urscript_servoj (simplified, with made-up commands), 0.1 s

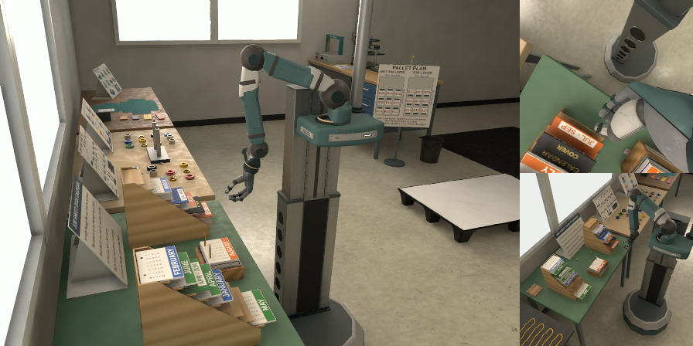R joints 107 61 129 -32 172, -69 -384 970, -16 -83 -53, 5 53 -85, 14, tips 15 33 124, 21 62 126, 4 62 126. Torso joints 918. Base. Camera 1517 -825 1750, -87 31 -38, 33 94 2
servoj([1.8640, 1.0698, 2.2588, -0.5595, 3.0020])
rq_move(218)
set_thumb([0.015, 0.033, 0.124])
set_index([0.021, 0.062, 0.126])
set_middle([0.004, 0.062, 0.126])
set_torso([0.918])
set_base([0.000, 0.000, 0.0000])

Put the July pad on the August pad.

servoj([1.8616, 1.0698, 2.2604, -0.5617, 3.0039])
set_base([-0.010, 0.000, -0.0003])
